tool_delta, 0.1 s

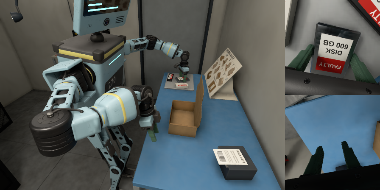R 34 519 497, 25 97 -8, 26 2 97, 40. L 332 645 1280, -1 100 1, -18 -1 98, 78. Base. Camera 672, -2 53 85, 100 4 0

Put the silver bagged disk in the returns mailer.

R500500500 L501499468500500500496 B500500500
